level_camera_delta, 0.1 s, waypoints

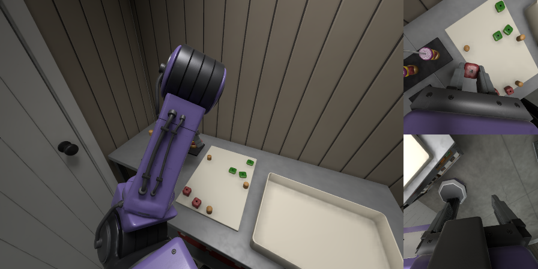R 497 263 -230, 0 100 0, 58 0 -82, 94. L -17 451 560, 35 93 13, 36 0 -93, 31. Base. Head 55 36. Camera 620, 0 59 81, 100 0 0

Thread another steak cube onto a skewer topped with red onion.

R500500499 L476450599500502501498 B500500500 E495498
